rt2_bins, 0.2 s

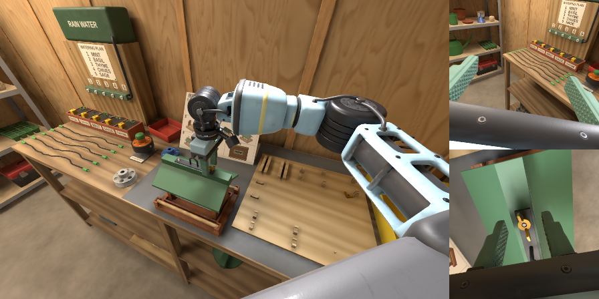R 494 -92 212, 0 0 -100, -77 64 0, 44. L 285 556 436, 98 19 -9, 17 -97 -16, 110. Base. Head -16 38. Camera 98 -24 592, 76 -22 -62, -28 -96 0

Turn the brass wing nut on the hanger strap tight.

0 128 128 128 128 128 130 153 128 128 128 128 128 128 0 128 128 128 128 128
